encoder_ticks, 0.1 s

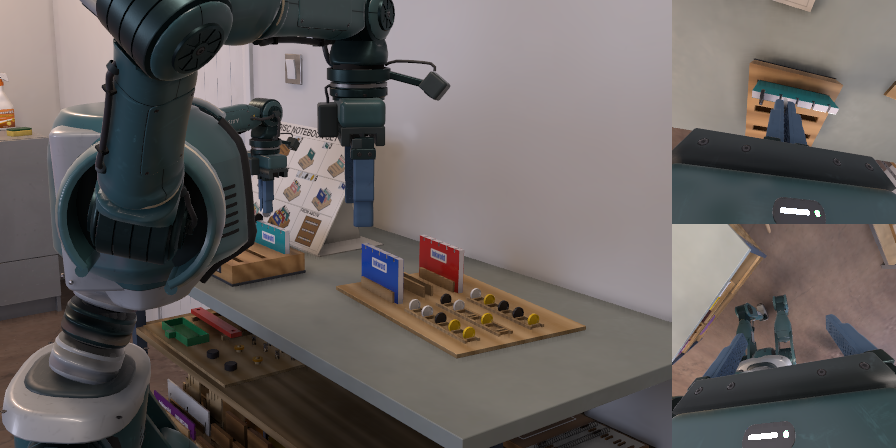R joints -13 133 49 124 -40 87 -123, 290 -200 338, 0 0 -100, 0 -100 0, 110. L joints 98 111 -92 70 -95 94 -11, 169 736 132, -1 0 -100, 51 -86 0, 3. Torso joints 359. Base. Camera 203 -1163 546, 6 97 -23, 100 -6 0
1896,3563,2604,3459,1594,3035,647,110,3161,3312,1002,2847,971,3123,1928,3,359,0,0,2048

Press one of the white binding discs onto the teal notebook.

1896,3563,2604,3459,1594,3035,647,110,3158,3311,993,2836,971,3113,1922,0,359,0,0,2048
